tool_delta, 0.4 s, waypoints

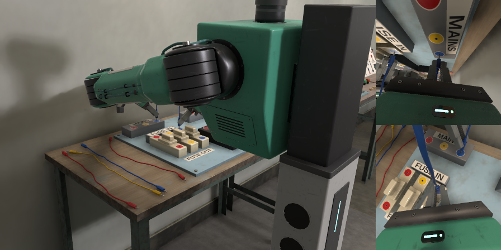R -18 485 1373, -62 78 7, 11 0 99, 11. L -135 484 1467, 58 73 36, -53 0 85, 11. Base. Camera 558, 1 34 94, 100 -2 0

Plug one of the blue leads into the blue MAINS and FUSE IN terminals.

R490499511500500500489 L510500510500500500489
